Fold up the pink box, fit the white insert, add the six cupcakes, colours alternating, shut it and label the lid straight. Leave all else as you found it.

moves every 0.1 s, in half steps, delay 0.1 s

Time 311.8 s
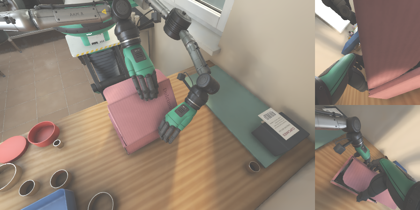C554 R488589340499600501551501414096t515489623i521600625m504599625r487599621l473597606e395535335 L509624314490598483581518556055t515488625i521418625m504419626r487418621l472417609e518571413

R497540505468498480500t500511503e503510499
R503542495471498482500t500510502i500496501m500496500r500496500l500499500e506512501 Lt501499499
R510542487478500486500r500498500e512520502 L500500500i500501499
R508530486t500508502e508512502
Rt501505501i500499500m500498500
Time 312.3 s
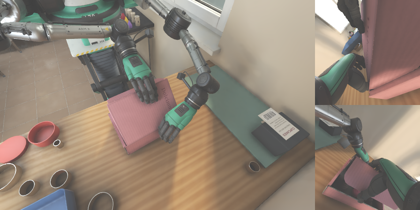C554 R489598339514596476549472418089t514494624i521598626m504598625r487596621l473594607e395537335 L509624314490598483581518556053t515487624i521419625m504419626r487418621l472417609e518571413

R502506497500500500500t501504501
Rt501504501m500499501 Lt501501501
Rt501503501i500500501 Li500499501
R502506497 Lt501501501
R503516495500500500500i500499500
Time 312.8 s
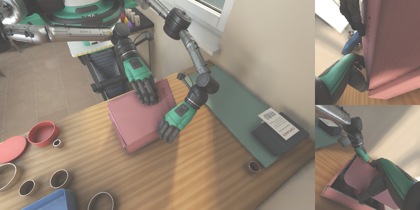C554 R490599339515596475549471418092t515492624i521600626m504599625r487596621l473594607e396538335 L509624314490598483581518556054t515488624i521419625m504419626r487418621l472417609e518572413

R502526492t501507501i500497500m500497500
R502526492t501513502i500495500m500495500r501497501
R503524495t500514502i500494501
R501524498t500510502i500496501m500496501
R498526499505500503500t500505501i500497501m500497501r500497501
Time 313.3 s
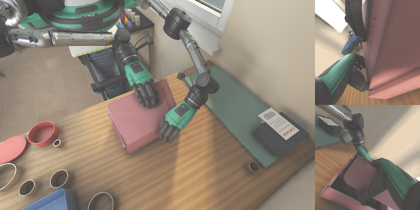C554 R490603337516595473549469419089t515496624i521599625m504599625r488597621l473594607e396540335 L509624314490598483581518556055t515488625i521418626m504419626r487418621l472417609e518571413

R497526501509500505500t500503501i500497501r500498501 Li500501499
R496524503510500506500t500503501i500497501r500498501
Rt500504501i500497501m500496501r500498501 Lt502499499
Rt500508502i500494501m500494501
Rt500510502i500492502m501492501r500498501
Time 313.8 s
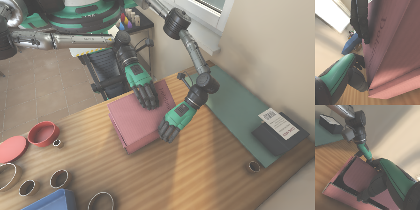C554 R490605338515595474550470419096t515490624i521603625m504602625r488600621l473594607e396542335 L509624314490598483581518556053t515488624i521420625m504419626r487418621l472417609e518572413

Li501499500
Rt500510501i500493502
Rt501515500 Lt501500501
Rt502516499 Lt501501501
Rt502520498 Li500499501
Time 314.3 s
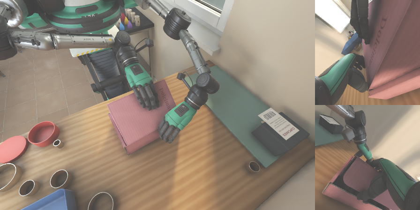C554 R490605338516595474550469419090t516497624i521602625m504602624r487600622l473594607e396542335 L509624314490598483581518556053t515487624i521419625m504419626r487418621l472417609e518572413

Rt503522497
Rt502521498m500492501
Rt501516501r500495501
hold
hold
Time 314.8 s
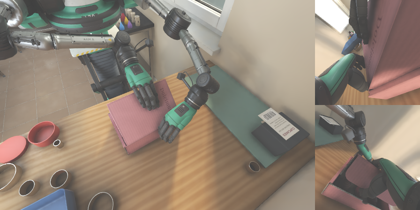C554 R490605338516595473550468419080t517509624i521604624m504603624r488602621l473594607e396542335 L509624314490598483581518556055t515488625i521418626m504419626r487418621l472417609e518572413

hold
Lt501499500i501501500
R497516501512502507500
R495520504514502508500
R494522506516500509500 Li500501499
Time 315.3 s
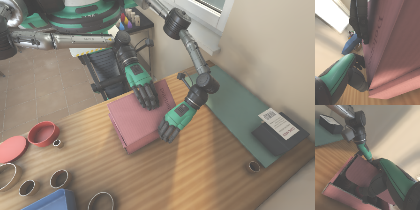C554 R490605338515595474550470419079t517510625i521604625m504603624r488602621l473594607e396542335 L509624314490598483581518556054t515488624i521418626m504419626r487418621l472417609e518572413

R495520504516500509500
R497512501516502509500t497481499
R497512501516502509500m500496501 Lt501499500
R497510501512500507500t497482498
R497510501509500505500t499494499i500498501
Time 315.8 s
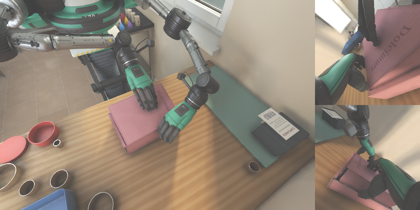C554 R489608340510598484551481416085t515498624i521598626m504597625r488597622l473594607e396543335 L509624314490598483581518556053t515487624i521419625m504419626r487418621l472417609e518572414

R497506501t500503500i500499500m500498500 Li500500501
Rt501508501 Lt501500500i500499501
Rt501507501
hold
R500500500500500500500t500502500
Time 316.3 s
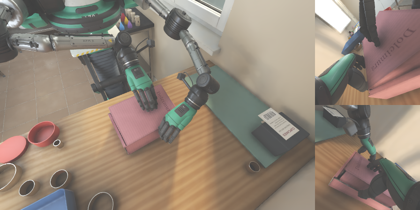C554 R488608340509599486551484416082t516501624i521598626m504597625r488597622l473594607e395543335 L509624314490598483581518556054t516487624i521418626m504419626r487418621l472417609e518572414

hold
Rt500501500 Lt500501500
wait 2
R498502499502500501500
R498506499
hold
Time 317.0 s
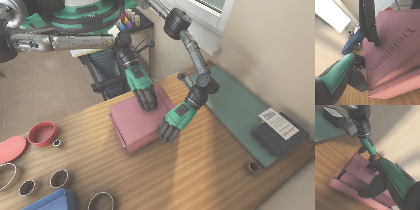C554 R488608340509599486551484416080t516503624i521598626m504597625r488597622l473594607e395543334 L509624314490598483581518556055t516488624i521418626m504419626r487418621l472417609e518572414

Lt499500500
R499504502503502504500
hold
R498506499502500501500 Li500501500
hold
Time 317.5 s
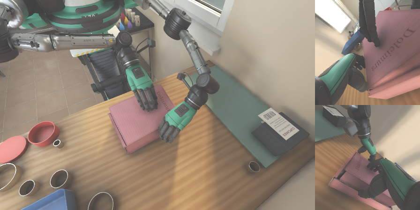C554 R489608340508599486551484416080t516503624i521598626m504597625r488597622l473594607e396543335 L509624314490598483581518556054t514488624i521418626m504419626r487418621l472417609e518572414

Rm500499501 Lt501500500i500501499
hold
R497504501505500503500i500499500m500499500
R497506501509500505500t500499500i500501500m500501500r500501500l500501500
R496506503510502506500t500498500i500501500m500501500r500502500l500502500
R497506505513502510500t500497500i500502500m500502500r500503500
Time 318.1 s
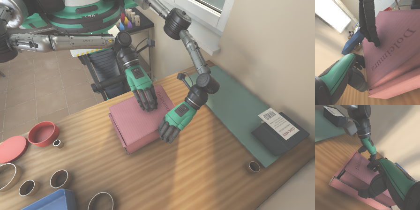C554 R488608340508599488552486416081t516503624i521599626m504598624r488597622l473595607e395543334 L509624314490598483581518556054t515488624i521420625m504419626r487418621l472417609e518572414

R498506503515500511500t500497500i500502500m500502500r500503500l500502499 Li500499501
R497508501516500512500t500493500i500504499m500504500r500506500l500505497
R498508499517500510500t500490500i500504499m500506501r500506500l500508496
R498508499517500510500i500504498m499506501r500503499l499507497
R499508497517500510500t500497499i500504498m499504501r500500499
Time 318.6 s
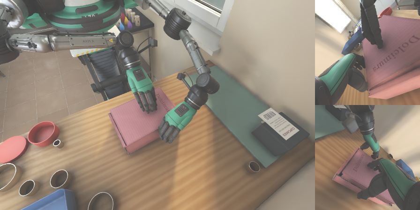C554 R488609342500600500552500415095t516493624i521603625m505604624r487604622l474598605e395544335 L509624314490598483581518556054t515488624i521418626m504419626r487418621l472417609e518572414

R501508498516500512500i500502499m499502501
R501508498511500509500 Lt501499500
Ri500498501m499501501
Ri500497502
Lt501500500i500500499
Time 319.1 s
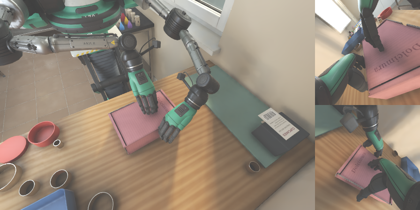C554 R488610342494599510552511415096t515490623i521606624m504606625r487604621l472603603e396545335 L509624314490598483581518556054t515487624i521418626m504419626r487418621l472417609e518572414

R498502499t500504501i500493501m500498500r500497500 L501496498t500497500i500503500m500503500r500503500l500502500
R497480496t500509501i500489501m500492500r500491500l500496502e498484499 L507482492t500495500i500505500m500506500r500505500l500504500
R493458492503496502500t500512501m500488500r500488500l500493504 L517462486i500505500r500505500
R480456475503480502500i500495498m500489499r500488500 L534434492t500496500i500505500m500506500r500505500l500504500
R463470459503464504500i500493499m500489500r500488500l500494503 L549420502498494499500t500496500i500505500r500505500l500504500
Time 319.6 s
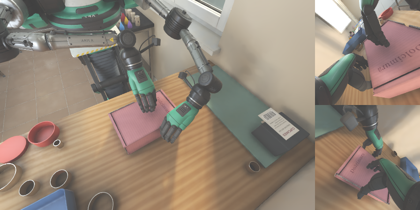C554 R487606341493599510553512416083t515498624i521593627m504599626r487595621l472599605e395543334 L511620312490598483581518556045t515483624i521423625m504424626r487423621l472420609e518570412

R452484446501454503500i500490499m500488500r500489500l500492503 L561436518496476500500t499500500i500501500m500501500l500504500
R450488442501450503500t499502498i500489500m500488500r500495500l500490502 L567466531492460502500t501486498i500507499m500505499
R450492442503450504500t499507499i500495500m500495500r500496500l500492501 L575486542489446503500t500499500i500501500m500501500e560510609
R453490441503450504500t500510499i500497500m500496500l500494500 L578490546487438502500t501492499i500505499m500503499
R451492440502448505500t500508500i500494500m500497500l500496500 L577490547486434501500t499505501i500498500m500498500
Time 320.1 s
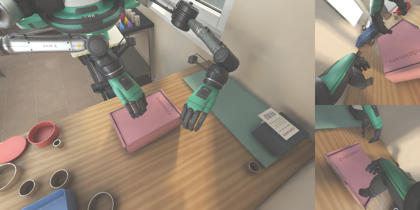C554 R475601328488599508581515443059t515507625i521580625m504582625r488582621l473586609e377542330 L527607317495597476564522574029t516474624i521430625m504429625r487427621l472425609e529567426

R448492441502448505500t500501500i500499500m500498500 L576490545486434501500
R446492440503448504500t500504500i500498500m500499500e461504501 L576492545486436504500
R446490440501448503500t500501500i500502500 L575494542486436504500
R449490439501448503500 L575494542486436504500
R448492441502448505500t500499500 L575494542486436501500
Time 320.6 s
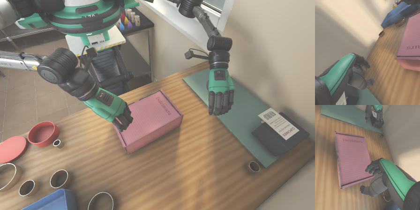C554 R462598312483599501597517485049t515515624i521578625m504580625r488580622l473582609e364543330 L548605329510593466512533594036t515479625i521428625m504428625r487427621l472425609e536564451

R450492442502448505500i500501500 L577492543486434501500
R449490439503448504500 L579490544486434501500
R449492439503448504500 L579488544485434503500
R452490446501450503500 L579490542485432503500
R470494467501468503500 L576496536487434502500
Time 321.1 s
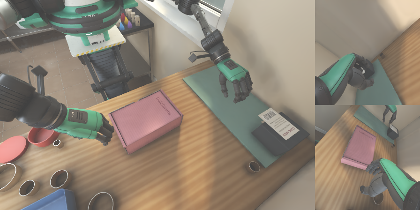C554 R448596296481598494593520530050t515514624i521579625m504579625r488580622l473582609e364546330 L568603340528589465460545580036t515479625i521428625m504428625r487427621l472425609e536566461

R489498487 L571502528488438500500
L558510514486452497500
L547520501484468488500
L543532489480486475500
L542540482475500463500e480542482
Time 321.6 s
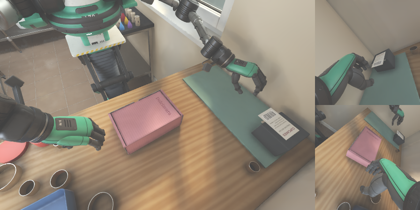C554 R445596291481598492588520543050t515514624i521579625m504579625r488580622l473582609e367547330 L585604345545584469431554547036t515479625i521428625m504428625r487427621l472425609e533574457

L540544479472506457500e474548476
L537544479472508459500
L519532486484506475500
L506512494
L500498500499500497500
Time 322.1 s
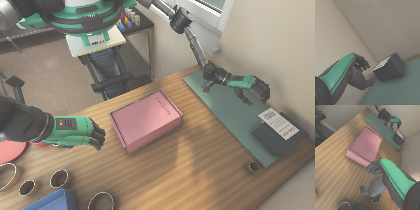C554 R445596291481598492588521543050t515514624i521579625m504579625r488580622l473582609e367547330 L595613339565559452453581535036t515479625i521428625m504428625r487427621l472425609e527584451

hold
hold
R500500500
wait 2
R498500499
hold
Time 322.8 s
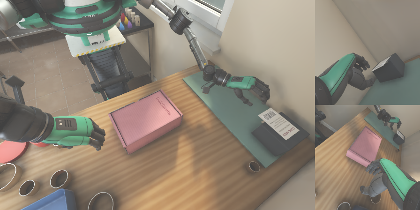C554 R445596291481598492588521543050t515514624i521579625m504579625r488580622l473582609e367547330 L595613339566558452454582534036t515479625i521428625m504428625r487427621l472425609e527585450

hold
hold
L503504483
R500500500 L507508467
L508510461500498500500
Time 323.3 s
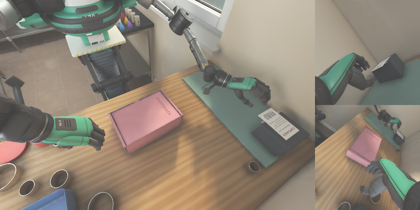C554 R444596291481598492588521543050t515514624i521579625m504579625r488580622l473582609e367547330 L596614337566558452454582534036t515479625i521428625m504428625r487427621l472425609e527585449

L511506467
L514502471
L513500477
L508500486
R500498500
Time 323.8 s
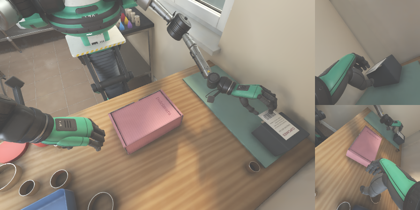C554 R444596291481598492588521543050t515514624i521579625m504579625r488580622l473582609e367547330 L599615329566558452453582534036t515479625i521428625m504428625r487427621l472425609e524585437

hold
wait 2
Lt500494500i500504500m500505500r500504500l500504500
hold
Lt500494500i500504500m500505500r500504500l500505500
Lt500495500i500504500m500505500r500504500l500505500
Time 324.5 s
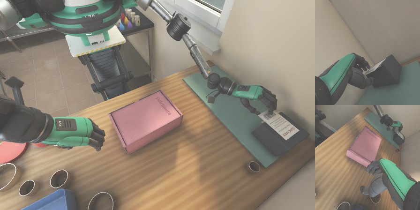C554 R445596291481598492588521543050t515514624i521579625m504579625r488580622l473582609e367547330 L599615329567558452453582534027t515474625i521432625m504432625r487431621l472428610e523585436

Lt500495500i500504500m500505500r500504500l500506500
Lt500495500i500504500m500505500r500504500l501506500
Lt500495500i500504500m500505500r500504500l501506500
Lt500495500i500504500m500505500r500504500l500506500
Lt500495500i500504500m500505500r500504500l500506500
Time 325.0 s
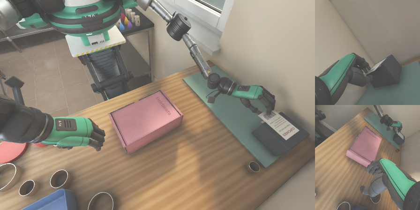C554 R445596291481598492588521543050t515514624i521579625m504579625r488580622l473582609e367547330 L599615329567558452453582534013t515466625i521438625m504440625r487437621l473438610e523585436

Lt500495500i500504500m500505500r500504500l500506500
Lt500495500i500504500m500505500r500504500l500506500
Lt500494500i500504501m500501500r500505500
Lt500497499i500504500r500505500
L500500500t500498499i500506500r500505500
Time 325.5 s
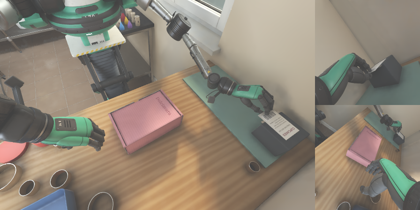C554 R444596291481598492588521543050t515514624i521579625m504579625r488580622l473582609e367547330 L599615329567557452454582534002t515461625i521443626m504444626r487444621l472446610e523585436

Lt500494498i500503499m500503499r500506500l500502500
Lt501489496i500505497m500505498
Lt502483494i499507496m500505498
Lt502483494
L498496503
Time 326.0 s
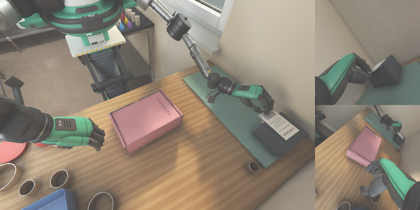C554 R444596291481598492588521543050t515514624i521579625m504579625r488580622l473582609e367547330 L599614329567557452454582534000t515460625i521446625m504444626r487451621l472448610e523585436

L494488510m500506497
L489476519m500507497
L486464524t502487495i500508498
L485452526
L484440528
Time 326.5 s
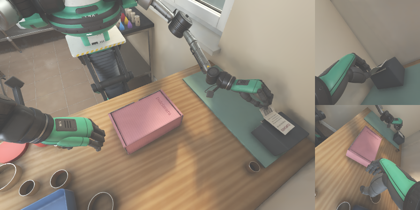C554 R445596291481598492588521543050t515514624i521579625m504579625r488580622l473582609e367547330 L597609333567557453453582534000t515456624i521445625m504446625r487451621l472448610e526585442

L482434529e524472552
L479430529e524466550
L472436526
L459448516501502498500t501488496i499508497l500501500
L443462503504502497500
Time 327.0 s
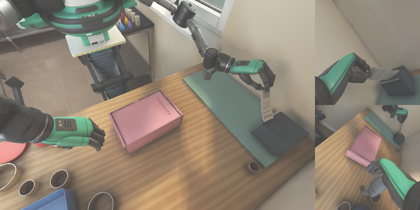C554 R445596291481598492588521543050t515514624i521579625m504579625r488580622l473582609e367547330 L591593340567558453453582534000t515456624i521446626m504447624r487451621l472448610e531579455

L427474491504500497500
L413482483505500496500
L404486478506502497500e494510485
L401488477506502497500e494512478
L399488476505502496500e489516471
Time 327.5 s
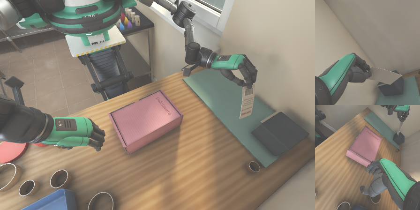C554 R444596291481598492588521543050t515514624i521579625m504579625r488580622l473582609e367547330 L570587337568558454456582538000t515456624i521446626m504447625r487451621l472449610e531579456

L398488477506502494500t500488495i499509496r500501500e486520467
L398486477507502495500
L398488477506502497500
L399486476506502497500
L400488478506502497500e474518449
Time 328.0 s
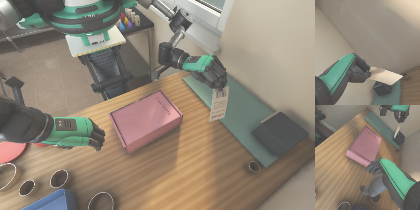C554 R444596291481598492588521543050t515514624i521579625m504579625r488580622l473582609e367547330 L543583332569557456461581543000t515456624i520446625m504447625r487452621l472449610e527584447

L403490477506502497500e473516446
L406492479505502496500e470516447
L409496479505502496500e466518446
L412500481505502496500e462516449
L414506482506500497500e459514450
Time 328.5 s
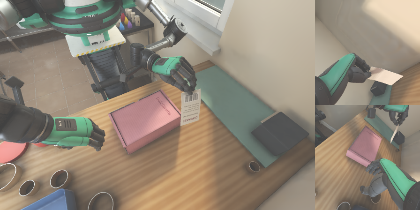C554 R445596291481598492588521543050t515514624i521579625m504579625r488580622l473582609e367547330 L518581326571556458464580548000t515456624i520446625m504447625r487452621l472449610e519589433

L416508483506500497500
L418508482505502496500
L420510483504502497500
L420510483505502498500
L439508486e466502467
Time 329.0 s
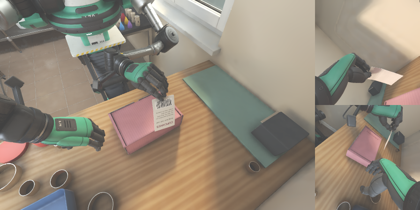C554 R444596291481598492588521543050t515514624i521579625m504579625r488580622l473582609e367547330 L496583322572556460468579551000t515456624i520446625m504447625r487452621l472449610e508593421

L469504494
L494500499
L502498501500500500500
hold
hold
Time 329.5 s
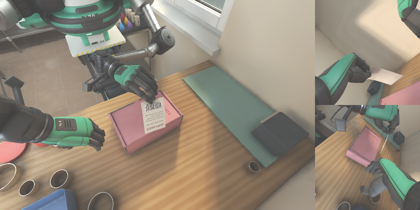C554 R445596291481598492588521543050t515514624i521579625m504579625r488580622l473582609e367547330 L490584321573556460468579553000t515456624i520446625m504447625r487452621l472449610e503593417

L500500500t500489496i500510496
hold
hold
L502502501
hold
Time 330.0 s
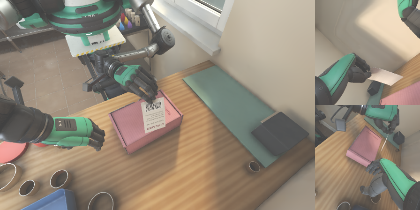C554 R444596291481598492588521543050t515514624i521579625m504579625r488580622l473582609e367547330 L490584321573556460468579553000t515456624i521446625m504447625r487452621l472449610e503593417

hold
hold
R517504510 L485516503506496494500
R535508520e518496501 L470532508510490487500
R545510523498500499500 L463536516510490487500
R545508523 L468532524505494491500
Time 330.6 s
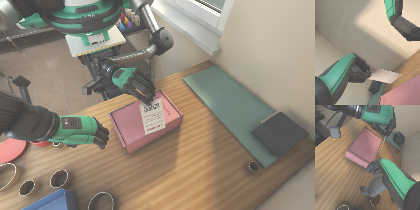C554 R448597293481598492588521543050t515514624i521579625m504579625r488580622l473582609e369547330 L487588322576554464470578554000t515456624i521446625m504447625r487452621l472449610e500594415

R543508522 L472530533502496497500
R544508524 L477530537
R544510524 L478532536
R543510522 L481536533
R541510521 L485536526
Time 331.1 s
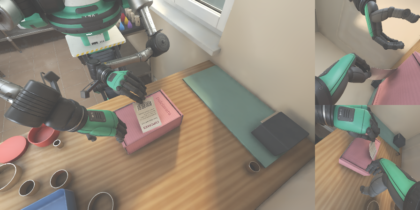C554 R459599299481598491588521543050t515514624i521579625m504579625r488580622l473582609e376547330 L481596330579552468471578555000t515456624i521446625m504447625r487452621l472449610e497599418

R543510522 L488536521e486524524
R543510522 L490534517501500498500e485524523
R539508520 L492532514
R524504514 L494532510
L495532509
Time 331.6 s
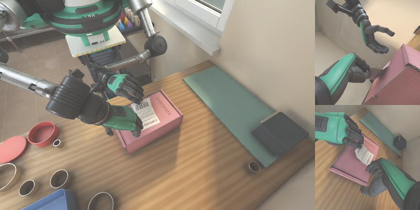C554 R470602304481598491588521543050t515514624i521579625m504579625r488580622l473582609e385549332 L477605335580551468472578555000t515456624i521446625m504447625r487452621l472449610e494604424

R500500500498500499500 L497520505
hold
L500502500
hold
hold
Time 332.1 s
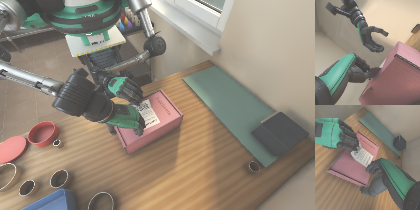C554 R472602305482598490588521543050t515514624i521579625m504579625r488580622l473582609e386549332 L476609336580551468472579555000t515456624i521446625m504447624r487452621l472449610e493605425

hold
L501500498502498501500
L499498497502496501500e486506501
L498496499500494500500e480510503
Re500492500 Le480510503
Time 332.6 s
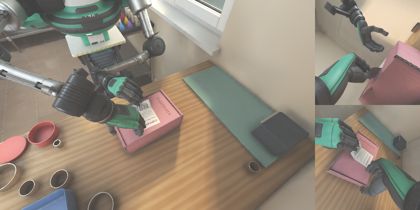C554 R472602305482598491588521543050t515514624i521579625m504579625r488580622l473582609e386549332 L476609336580552470470578555000t514456624i521446625m504447624r487452621l472449610e492605425

L497498498500496500500
L497500498500496500500
L496502500500496500500
L497504501
L498504499500498500500
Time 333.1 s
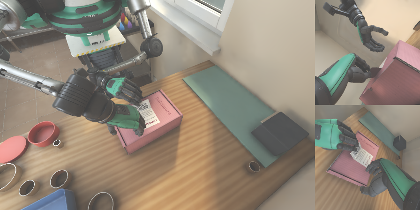C554 R472602305482598490588521543050t515514624i521579625m504579625r488580622l473582609e386548332 L476609336581552473468578554000t514456624i521446625m504447625r487452621l472449610e489606424

hold
hold
hold
R522504517
R544508536500498500500
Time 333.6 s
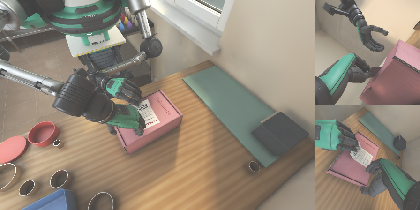C554 R472602305482598491588521543050t515514624i521579625m504579625r488580622l473582609e386548332 L476609336582551473468578553000t514456624i521446625m504447625r487452621l472449610e488607424

R555510545
R551510540500498500500
R534518528500498500500
R517524514 Li499510496m501502500
R507530504
